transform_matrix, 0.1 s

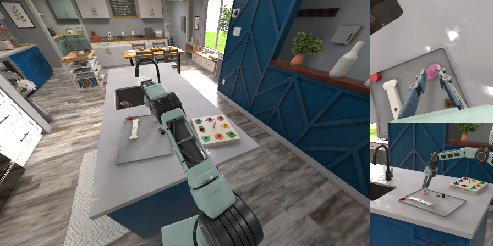R 794 116 70, 34 -6 -94, -16 -99 0, 31. Base. Head -16 41. Camera 1 112 629, 73 -20 -65, -27 -96 0
matrix: 0.926 -0.162 0.342 0.794 -0.151 -0.987 -0.058 0.116 0.347 0.002 -0.938 0.070; gripper: 0.031
base: 0.000 0.000 0.000
head: -0.273 0.711

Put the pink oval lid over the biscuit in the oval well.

matrix: 0.926 -0.162 0.342 0.794 -0.151 -0.987 -0.058 0.116 0.347 0.002 -0.938 0.066
